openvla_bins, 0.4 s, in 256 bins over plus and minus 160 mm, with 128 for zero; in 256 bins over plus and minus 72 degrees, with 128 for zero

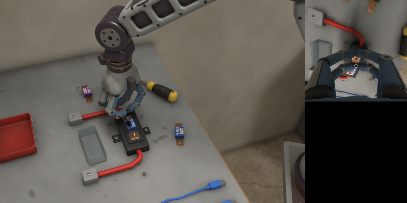R -79 21 915, -1 71 70, 76 -45 47, 0, tips 18 -8 130, 18 5 130, -18 11 131, -18 -12 130. Base. Camera 715, 0 -71 -70

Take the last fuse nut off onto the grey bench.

131 130 125 128 128 128 0 128 128 128 128 128 128 128 128 128 128 128 128 128 128 128
